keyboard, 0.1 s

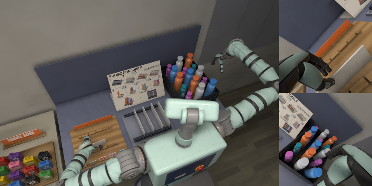R 475 912 913, 2 97 -25, -28 24 93, 81, tips 13 -10 103, 18 89 104, 3 90 105. L -339 1271 568, -3 100 6, 40 7 -91, 13, tips 13 -26 104, 20 -52 106, 5 -52 105. Base. Camera 1348, -1 79 62, 100 1 0

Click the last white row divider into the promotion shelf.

L> f5
